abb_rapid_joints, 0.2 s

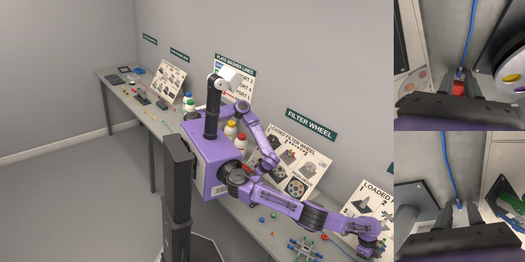R joints 103 62 45 64 69 68 -117, 548 -623 22, 9 -36 -93, 97 25 0, 34. L joints 102 1 59 94 76 97 -20, 384 14 22, -9 37 -93, -97 -25 0, 27. Torso joints 783. Base. Camera -425 -873 1108, 35 75 -56, 92 -39 5
T_ROB_R: MoveAbsJ [103.1,61.5,45.1,63.6,69.0,68.4,-116.8], vmax, fine, tool0;
T_ROB_R: g_MoveTo 34.0;
T_ROB_L: MoveAbsJ [101.7,0.9,59.0,94.0,75.9,96.9,-19.9], vmax, fine, tool0;
T_ROB_L: g_MoveTo 27.0;
Set_torso [782.7];
Set_base [0.0,0.0,0.0];

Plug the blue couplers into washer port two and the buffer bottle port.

T_ROB_R: MoveAbsJ [101.9,61.2,45.3,63.1,69.5,67.3,-116.2], vmax, fine, tool0;
T_ROB_L: MoveAbsJ [100.8,0.6,58.5,93.4,75.5,96.3,-19.6], vmax, fine, tool0;
